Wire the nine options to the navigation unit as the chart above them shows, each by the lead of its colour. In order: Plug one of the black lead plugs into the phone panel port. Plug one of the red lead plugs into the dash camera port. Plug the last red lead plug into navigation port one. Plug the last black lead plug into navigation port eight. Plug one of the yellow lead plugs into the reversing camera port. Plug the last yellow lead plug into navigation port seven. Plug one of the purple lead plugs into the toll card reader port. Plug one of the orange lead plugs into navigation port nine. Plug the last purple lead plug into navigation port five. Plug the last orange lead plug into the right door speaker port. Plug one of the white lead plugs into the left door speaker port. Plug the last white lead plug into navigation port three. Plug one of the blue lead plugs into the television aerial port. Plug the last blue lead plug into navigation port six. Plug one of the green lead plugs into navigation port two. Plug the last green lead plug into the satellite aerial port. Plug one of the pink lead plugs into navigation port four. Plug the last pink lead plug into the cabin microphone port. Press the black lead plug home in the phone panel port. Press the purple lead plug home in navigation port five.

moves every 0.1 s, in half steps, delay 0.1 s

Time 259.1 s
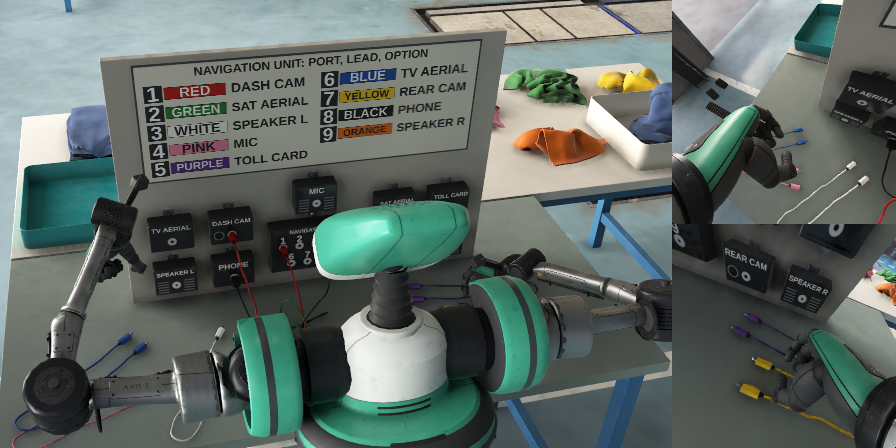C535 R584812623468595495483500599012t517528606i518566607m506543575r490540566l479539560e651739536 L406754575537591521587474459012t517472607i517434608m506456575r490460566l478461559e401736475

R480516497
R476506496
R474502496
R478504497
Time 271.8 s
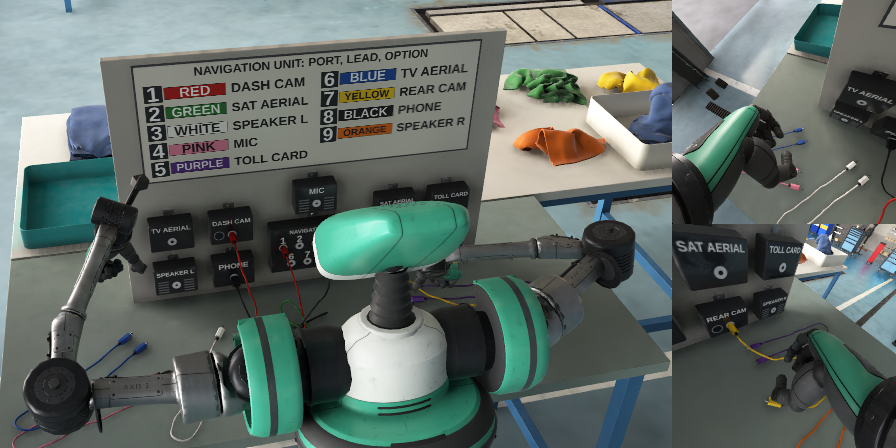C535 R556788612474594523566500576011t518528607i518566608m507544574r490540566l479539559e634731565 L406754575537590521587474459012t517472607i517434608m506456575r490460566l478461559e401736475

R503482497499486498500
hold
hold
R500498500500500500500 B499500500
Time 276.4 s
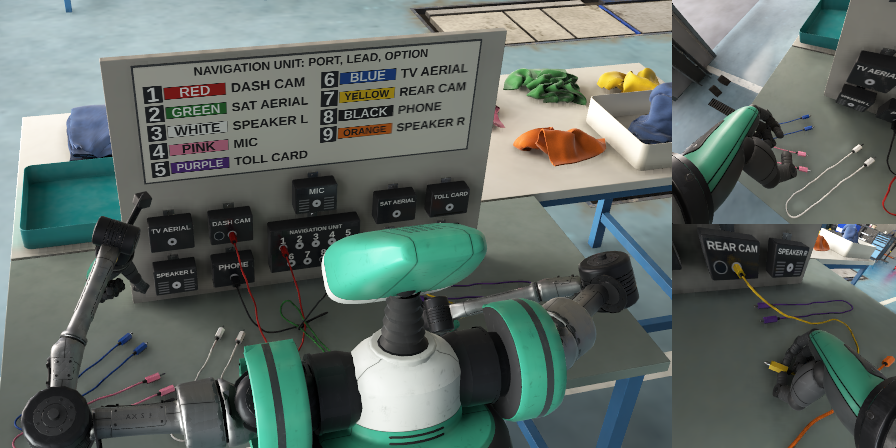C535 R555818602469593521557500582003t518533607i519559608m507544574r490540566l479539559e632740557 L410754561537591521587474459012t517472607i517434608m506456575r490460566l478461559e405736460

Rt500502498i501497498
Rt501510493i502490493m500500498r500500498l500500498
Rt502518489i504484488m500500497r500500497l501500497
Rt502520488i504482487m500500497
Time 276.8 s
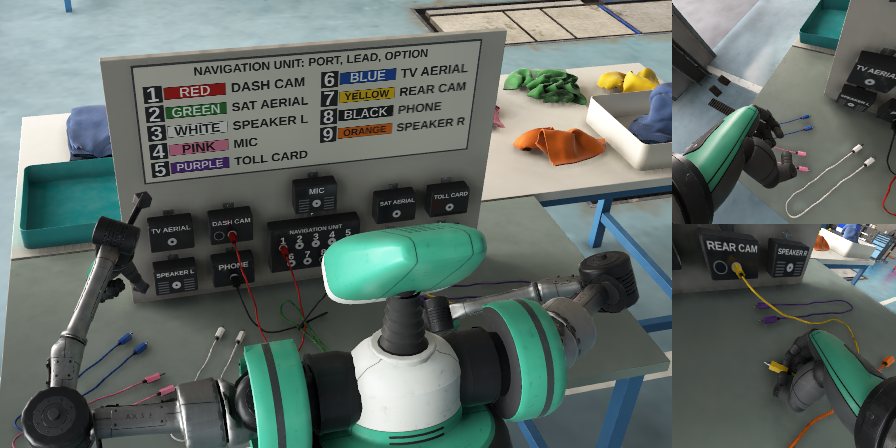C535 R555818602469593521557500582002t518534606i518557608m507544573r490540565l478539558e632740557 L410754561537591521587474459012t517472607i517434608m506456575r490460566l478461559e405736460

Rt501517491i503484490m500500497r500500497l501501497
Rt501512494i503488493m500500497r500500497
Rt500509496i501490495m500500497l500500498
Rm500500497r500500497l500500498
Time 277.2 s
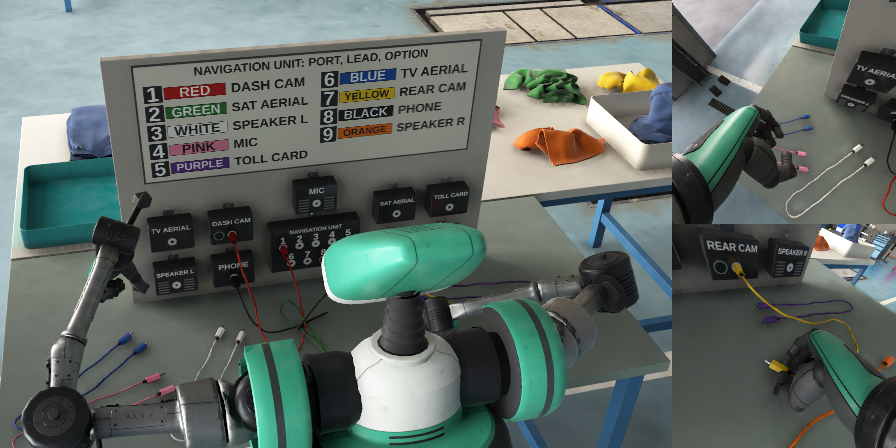C535 R555818602469593521557500582001t518534606i518557608m507544569r491540561l479540555e632740557 L410754561537591521587474459012t517472607i517434608m506456575r490460566l478461559e405736460

Rm500500497l500500498
R500496500
R500474498i502490494m500500497r499501498l500501498
R500448498
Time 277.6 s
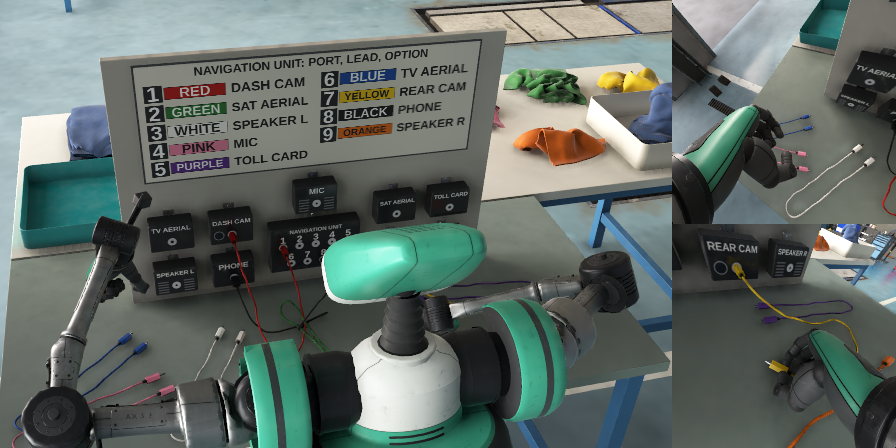C535 R555817602469593521557500582001t518534607i518557608m507544565r491540559l479540553e632740557 L410754561537591521587474459012t517472607i517434608m506456575r490460566l478461559e405736460

R494432499497502503500
R486426499495506505500m500501499r500501499l500501499
R466420497485514511500
R445418496475520518500t501510494i503489493r500501499e468462527
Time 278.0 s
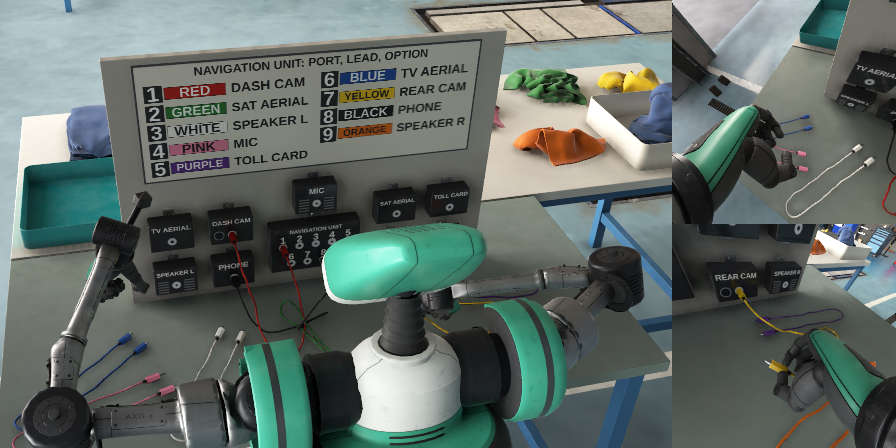C535 R553803602467593519559504581002t518534607i518557608m507544563r490542557l478541551e634736555 L410754561537591521587474459012t517472607i517434608m506456575r490460566l478461559e405736460

R428422492469526525500t501512493i503487491r500501499e454462536
R415430487468528529500t501514492i501485490e443468539
R402448481468528529500t502517491i499484489e438480542
R392466477471526532500t502518489i502482487e428490541
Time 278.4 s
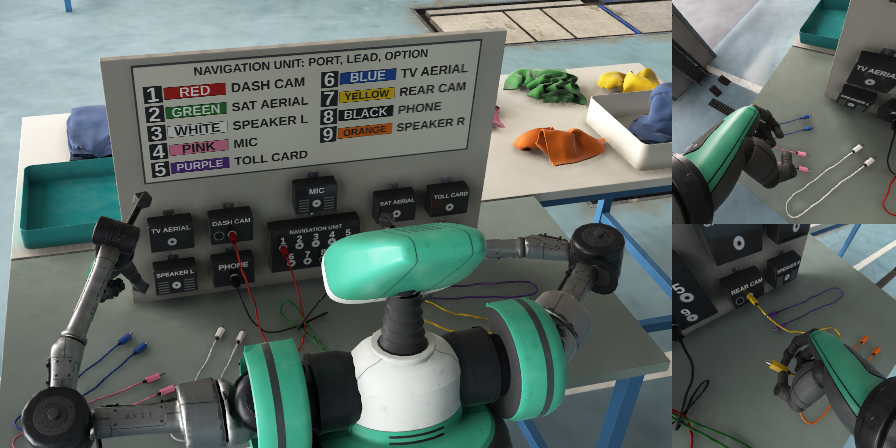C535 R537787600453588507570532564002t517534606i520557608m507545563r490543556l478542551e626729562 L410754561537591521587474459012t517472607i517434608m506456575r490460566l478461559e405736460

R389486474474524530500t503520488i503480486
R389498476478524531500
R398508489479526536500i504480485
R412512507478526538500
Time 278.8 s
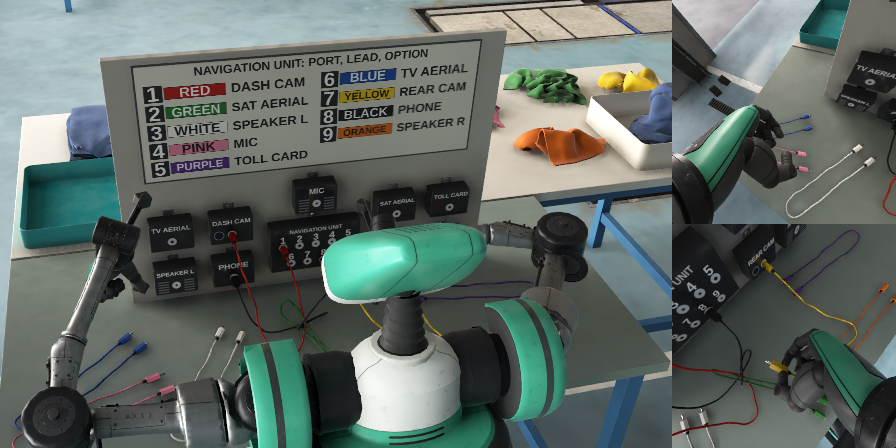C535 R512784594436577502570557542001t517534607i519557609m507545563r490543556l478542551e610729570 L410754561537591521587474459012t517472607i517434608m506456575r490460566l478461559e405736460

R437518529480528540500
R455524546483528541500
R470530562486524538500
R474532572490518531500
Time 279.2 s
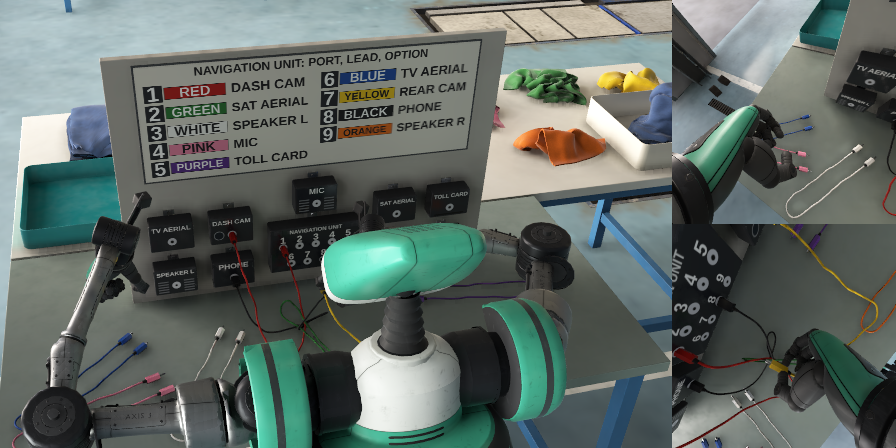C535 R499787601418557508557580519001t517534607i519557609m507545563r490543556l478542551e604737572 L410754561537591521587474459012t517472607i517434608m506456575r490460566l478461559e405736460

R479532573495512519500e483524504
R482532572500506508500
R486528564
R489524551
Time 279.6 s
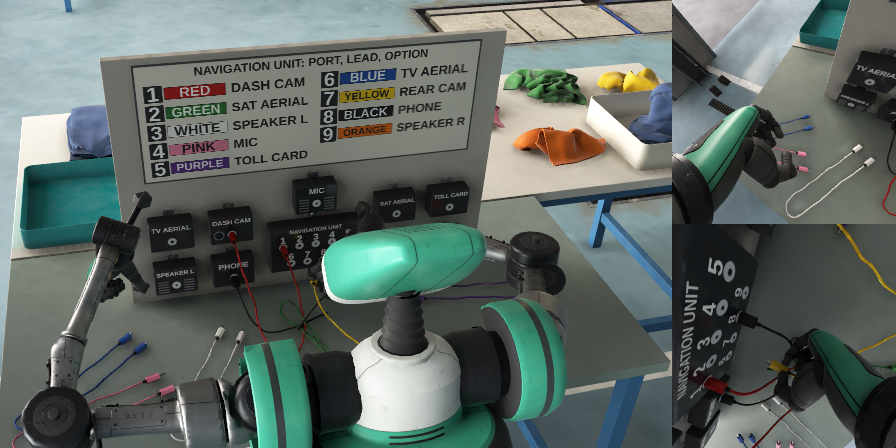C535 R493794616413547512549587512001t517534607i519557609m507545563r490543556l478542551e600742573 L410754561537591521587474459012t517472607i517434608m506456575r490460566l478461559e405736460

R497512530t503521487i505479485
Rt503520488i504481487
Rt502518489i504482488
Rt502514493i503486492m500501499r500501499
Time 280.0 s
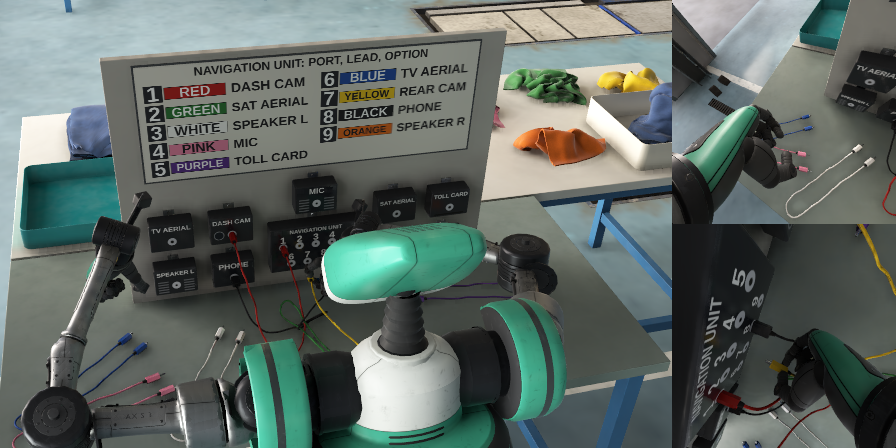C535 R492796621413547512549587513001t517534607i518557609m507545563r490543556l478542551e596744574 L410754561537591521587474459012t517472607i517434608m506456575r490460566l478461559e405736460

Rt501511494i502489493
hold
R501502502
R503504513498492501500
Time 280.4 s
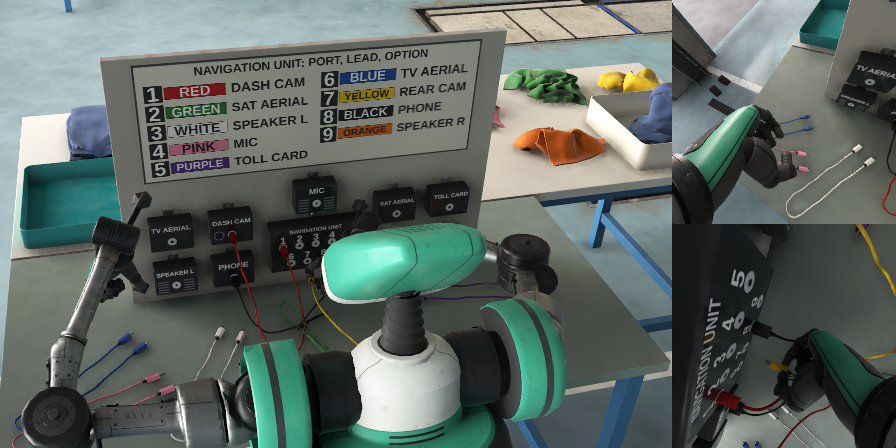C535 R493796621413547512549586513002t517534607i518557609m507546562r490543555l478542550e596744574 L410754561537591521587474459012t517472607i517434608m506456575r490460566l478461559e405736460

R504504524496484501500
R503504530496484499500t502512494i503488492m500499501
R499502529498490500500t502514493i503486491
R496500526t502516491i504484489
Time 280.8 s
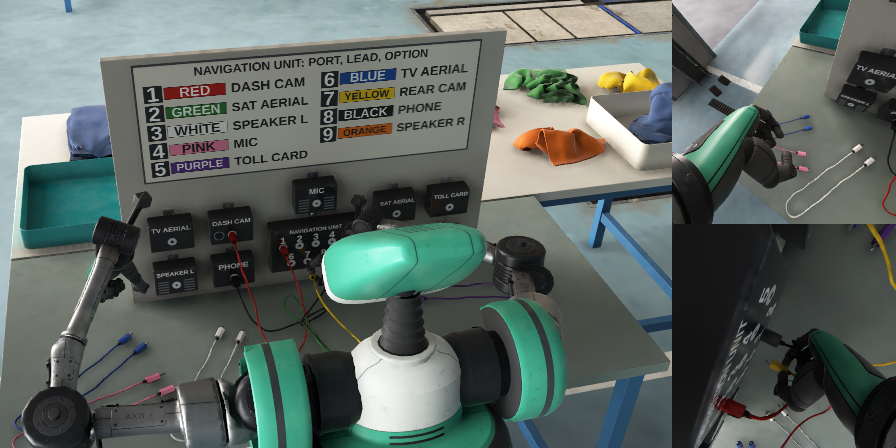C535 R493797626412548503547587515002t517534607i518557609m507545562r490543555l478542550e594745574 L410754561537591521587474459012t517472607i517434608m506456575r490460566l478461559e405736460

R496498524500498500500t502518490i504482488
R496498516t502520488i504481486
Rt503522486i505479484
hold
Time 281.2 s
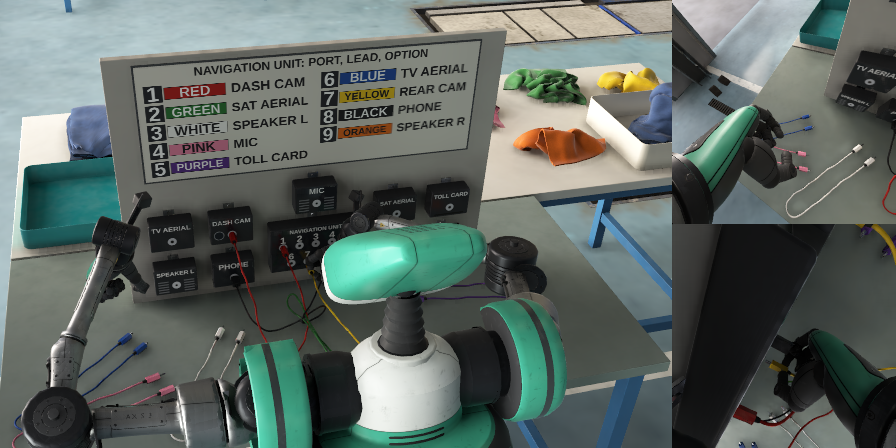C535 R492797630412547502547587515001t517535607i519557609m507545563r490543555l478542550e591746574 L410754561537591521587474459012t517472607i517434608m506456575r490460566l478461559e405736460

hold
hold
R500496502500500498500 L500500500
R499496506
R496498507500498498500
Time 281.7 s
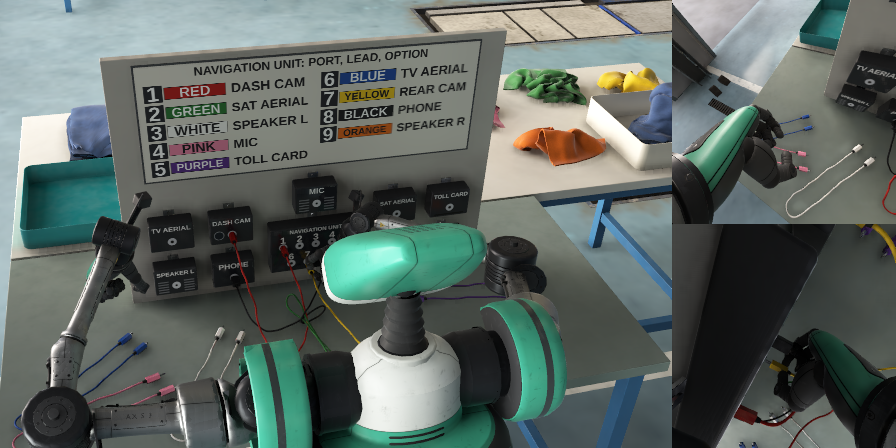C535 R492797630412548502547587515001t517535607i518557609m507545563r490543555l478542550e590746575 L410754561537591521587474459012t517472607i517434608m506456575r490460566l478461559e405736460

R496498507
R496498509
R495496511500500500500
R495496511
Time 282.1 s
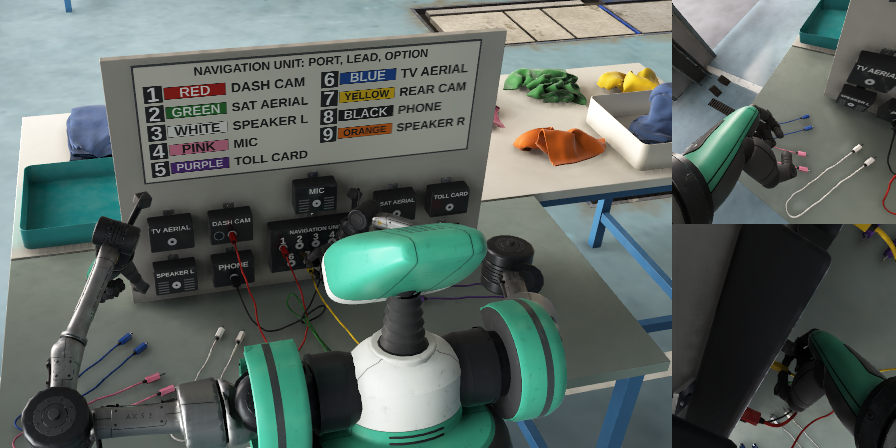C535 R492797631412548502548586515001t517535607i518557609m507545563r490543555l478542550e588746575 L410754560537591521587474459012t517472607i517434608m506456575r490460566l478461559e405736460

R495496513
R495496513
R495494513
hold
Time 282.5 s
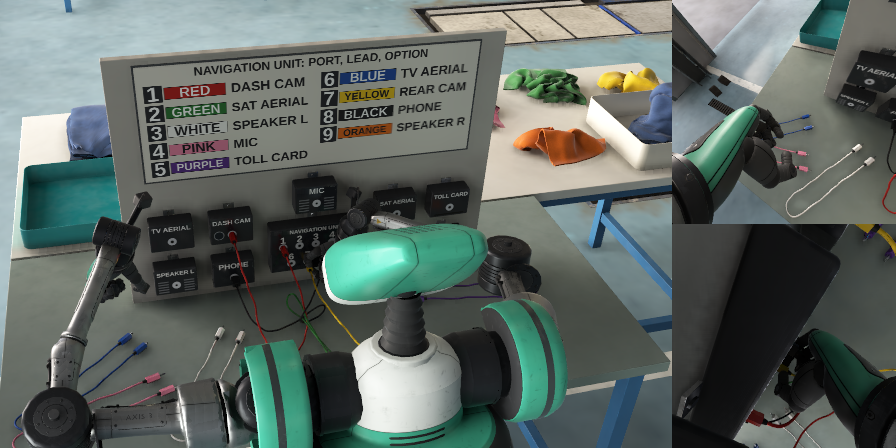C535 R492797632413548502548586514001t517535606i518557609m507545563r490543555l478542550e587746575 L410754560537591521587474459012t517472607i517434608m506456575r490460566l478461559e405736460

R497492514
R496492516
R496490516
R496490516
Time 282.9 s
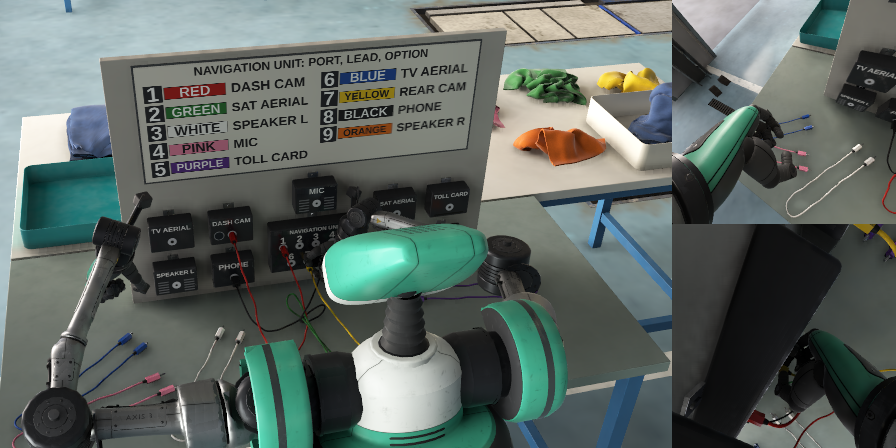C535 R492797632413549502548586514001t517535606i518557609m507545563r490543555l478542550e587746575 L410754560537591521587474459012t517472607i517434608m506456575r490460566l478461559e405736460

R496492517
R493492519
R494492517
hold
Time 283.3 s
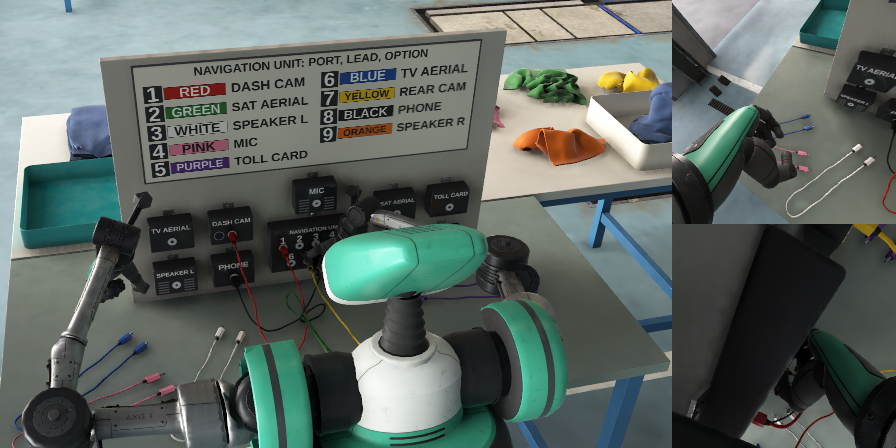C535 R491797633413548502548587514001t517535607i518557609m507545563r490543555l478542550e586746575 L410754560537591521587474459012t517472607i517434608m506456575r490460566l478461559e405736460

R494492515
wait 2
R494492515
R494492517
R493492519
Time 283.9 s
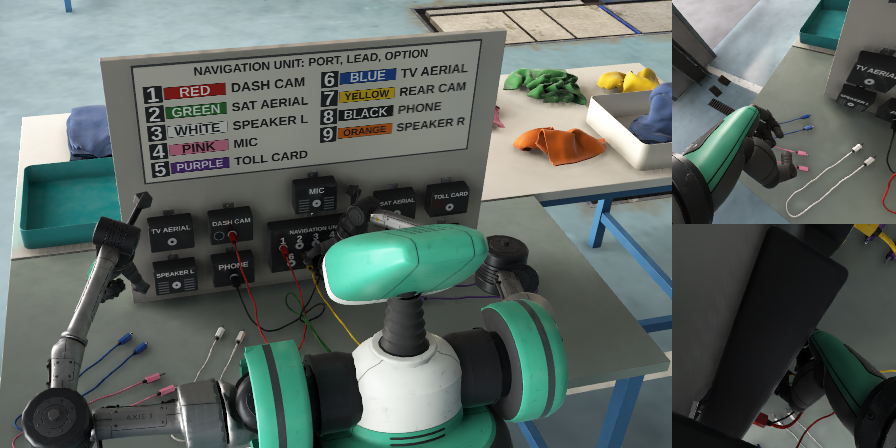C535 R491797633413549502548586514001t516535607i518557609m507545563r490543555l478542550e586746575 L410754560537591521587474459012t517472607i517434608m506456575r490460566l478461559e405736460

hold
R493492519
hold
hold
R495492511
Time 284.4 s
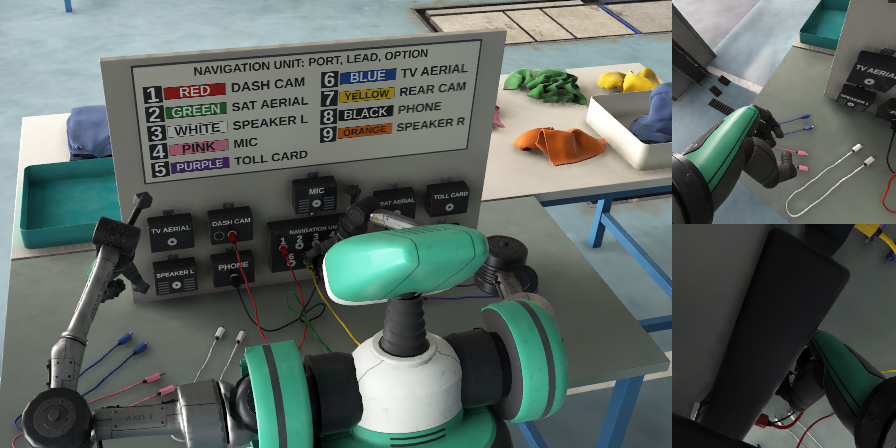C535 R491797633413549502548586514001t516535606i518557609m507545563r490543555l478542550e585746575 L410754560537591521587474459012t517472607i517434608m506456575r490460566l478461559e405736460

R499494504
R500496498
R502498490
R505498479
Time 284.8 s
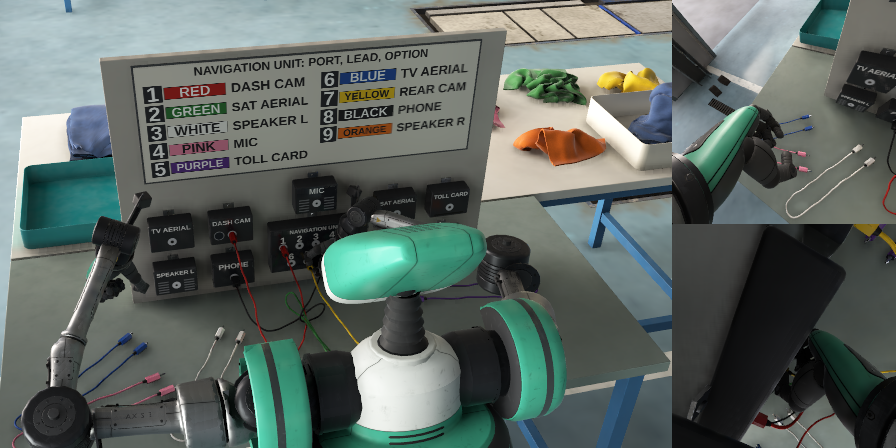C535 R492797633412548503548587514001t517535607i518557609m507545563r490543555l478542550e587746575 L410754561537591521587474459012t517472607i517434608m506456575r490460566l478461559e405736460

R506498467
R511498457
R513496458
R512498462
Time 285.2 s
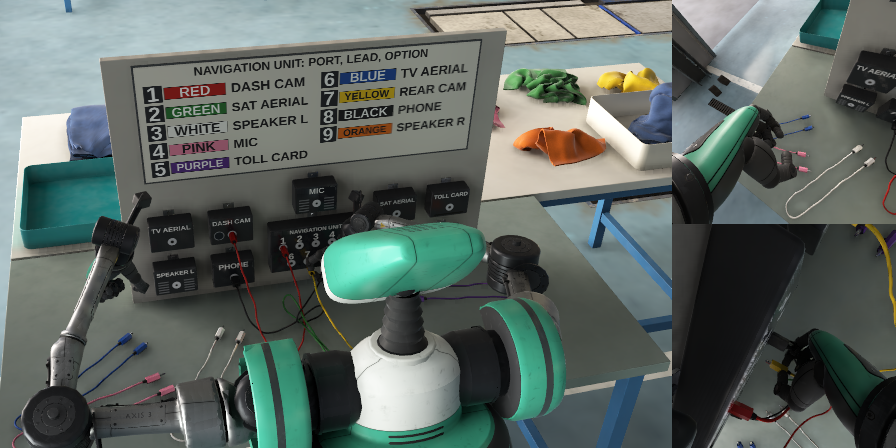C535 R493797627412548502548587515001t518535607i518557609m507545563r490543555l478542550e592746575 L410754561537591521587474459012t517472607i517434608m506456575r490460566l478461559e405736460

R508502467
R505502481
hold
hold
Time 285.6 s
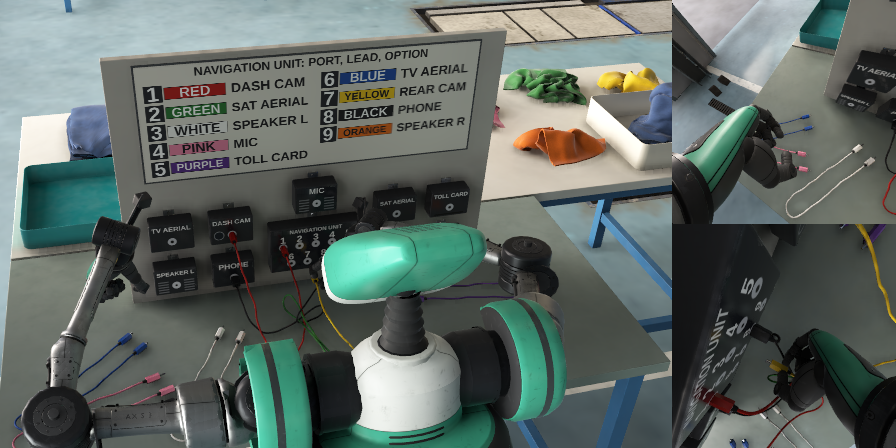C535 R495797621412548502548587515001t518535607i518557609m507545563r490543555l478542550e597745574 L410754561537591521587474459012t517472607i517434608m506456575r490460566l478461559e405736460

hold
R495500513500498500500
R492500525502498500500
R491500529
R492500525
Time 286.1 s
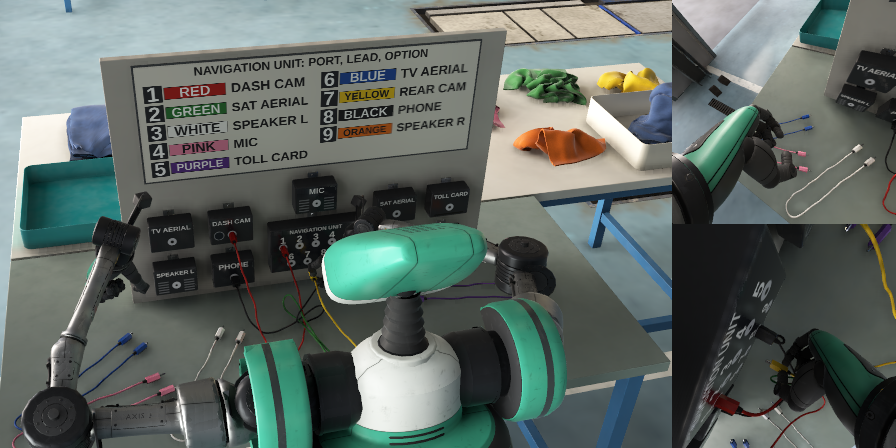C535 R494797624412548501548586516001t518535607i518557609m507545563r490543555l478542550e595746574 L410754561537591521587474459012t517472607i517434608m506456575r490460566l478461559e405736460

R494500523
R495498521
R497498514
hold
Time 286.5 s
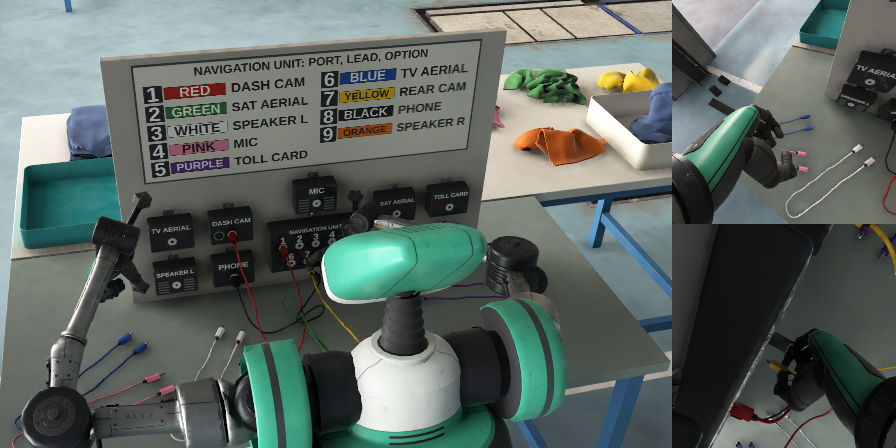C535 R492797629412548501548586516001t518535607i518557609m507545563r490543555l478542550e591746574 L410754561537591521587474459012t517472607i517434608m506456575r490460566l478461559e405736460

hold
hold
hold
R501500502501500502500
R500500506
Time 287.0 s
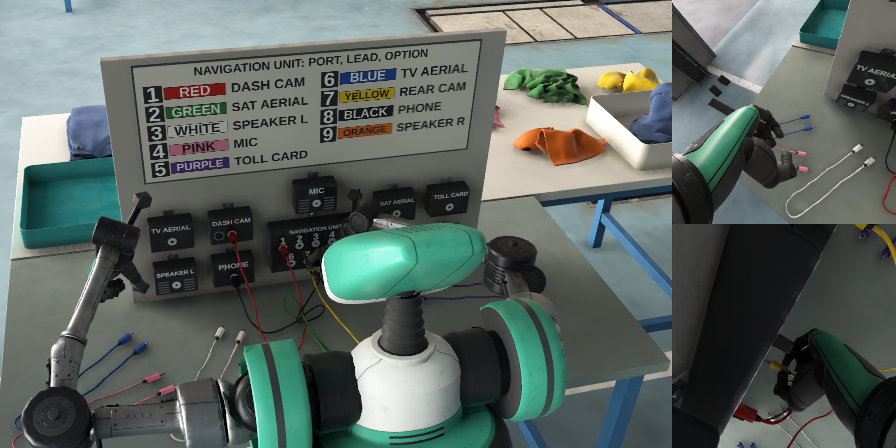C535 R492797629412548501547587516001t518535607i518557609m507545563r490543555l478542550e590746575 L410754561537591521587474459012t517472607i517434608m506456575r490460566l478461559e405736460

R498500508
R496500507
R496498509
R496498509
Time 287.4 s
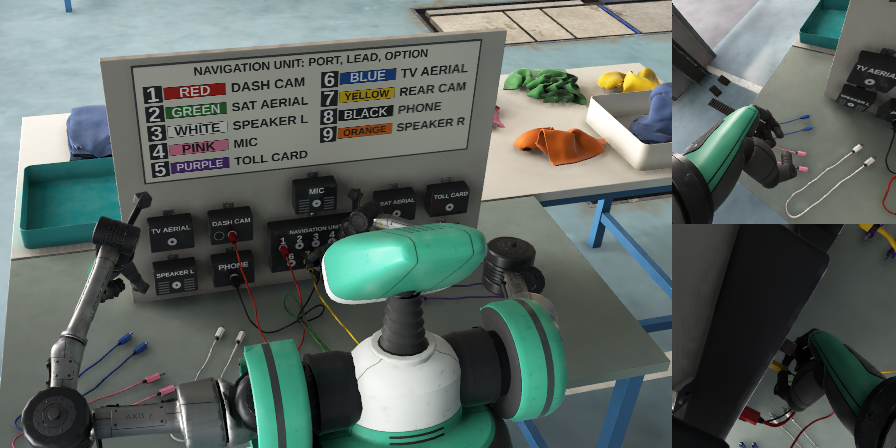C535 R492797631412547502547587516001t518535607i518557609m507545563r490543555l478542550e589746575 L410754561537591521587474459012t517472607i517434608m506456575r490460566l478461559e405736460

R495498511
R495496511
R495496513
R495494513
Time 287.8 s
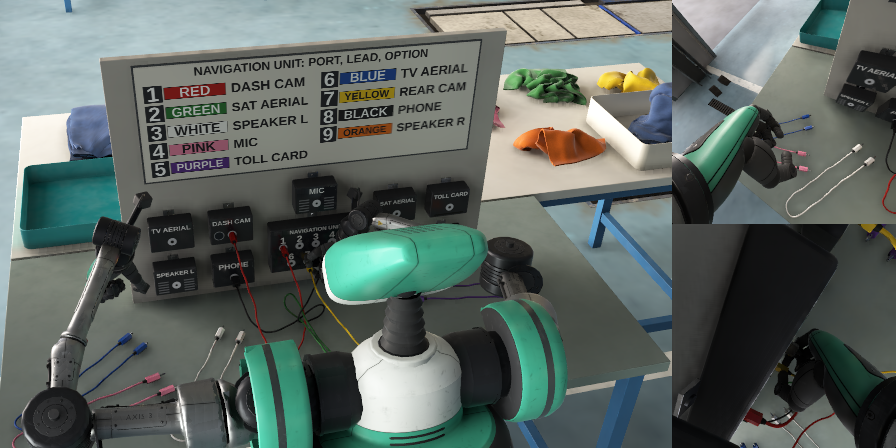C535 R492797632412547502547587516001t517535607i518557609m507545563r490543555l478542550e588746575 L410754560537591521587474459012t517472607i517434608m506456575r490460566l478461559e405736460

hold
R497494514
R497492514
R496492516
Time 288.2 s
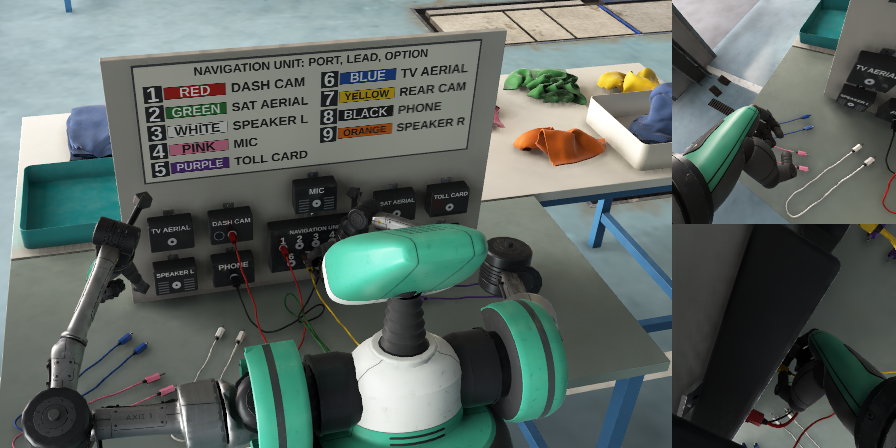C535 R491797632412547502547587516001t517535607i518557609m507545563r490543555l478542550e588746575 L410754560537591521587474459012t517472607i517434608m506456575r490460566l478461559e405736460

R496492516
R496492517
hold
R494492517
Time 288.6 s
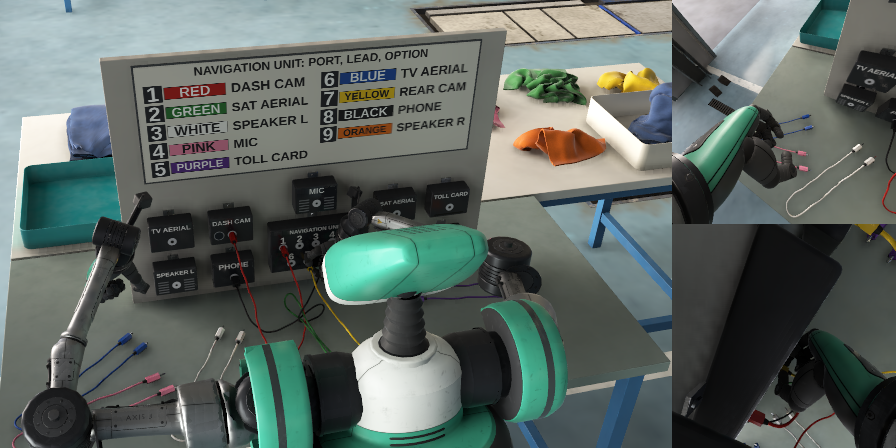C535 R491797633412547502547587515001t517535607i518557609m507545563r490543555l478542550e587746575 L410754560537591521587474459012t517472607i517434608m506456575r490460566l478461559e405736460

R494492517
hold
hold
hold
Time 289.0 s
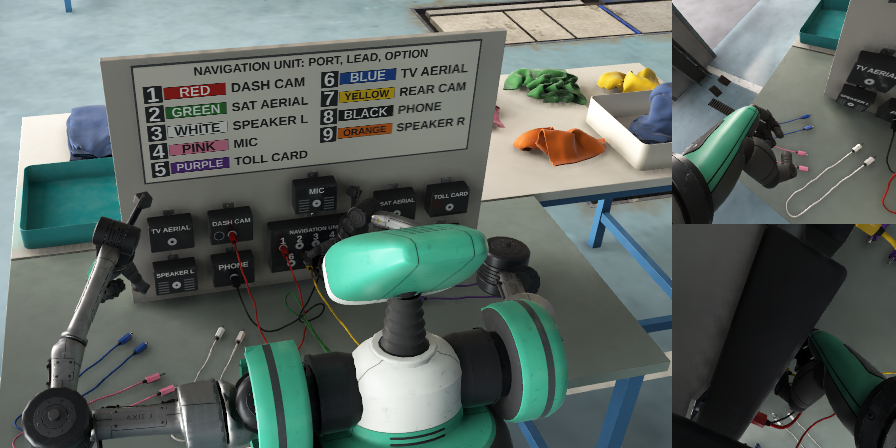C535 R491797633412548502547587515001t517535607i518557609m507545563r490543555l478542550e586746575 L410754560537591521587474459012t517472607i517434608m506456575r490460566l478461559e405736460

R494492515
R494492517
R493492519
hold
R493492519
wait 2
R495494513
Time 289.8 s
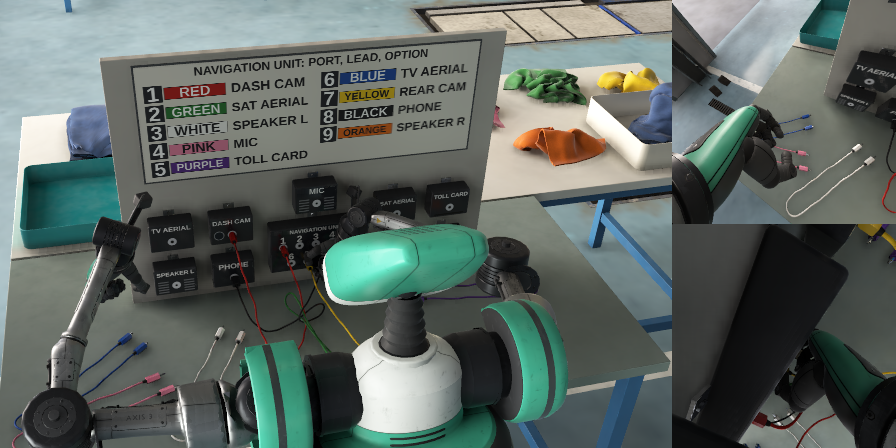C535 R491797633412548502547587515001t516535607i518557609m507545563r490543555l478542550e586746575 L410754560537591521587474459012t517472607i517434608m506456575r490460566l478461559e405736460

R499496506
R500498498
R502498490
R505498479
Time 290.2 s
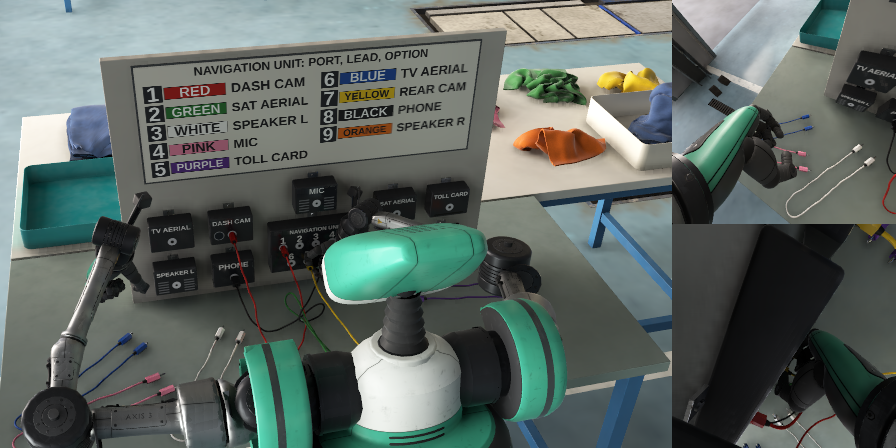C535 R492797633412547503547587516001t517535607i518557609m507545563r490543555l478542550e588746575 L410754561537591521587474459012t517472607i517434608m506456575r490460566l478461559e405736460

R508498467
R511498457
R513498458e532492498
R511500464
